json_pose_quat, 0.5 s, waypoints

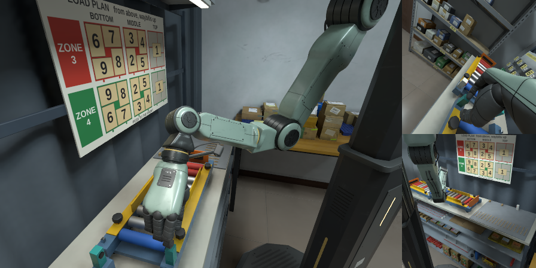R -27 597 985, -2 3 -100, -78 63 3, 16, tips 20 30 149, 21 78 149, 8 52 89, -13 48 80. Base. Camera -343 676 1385, 83 -38 -41, -41 -91 2
{"arm": {"position": [-0.027, 0.597, 0.985], "rotation": [0.003, 0.432, -0.902, -0.017], "gripper": 0.016, "thumb": [0.020, 0.030, 0.149], "index": [0.021, 0.078, 0.149], "middle": [0.008, 0.052, 0.089], "ring": [-0.013, 0.048, 0.080]}, "base": [0.000, 0.000, 0.000]}

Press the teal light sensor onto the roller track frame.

{"arm": {"position": [-0.023, 0.594, 0.985], "rotation": [-0.002, 0.431, -0.902, -0.001], "gripper": 0.028, "thumb": [0.020, 0.025, 0.149], "index": [0.018, 0.093, 0.151]}}
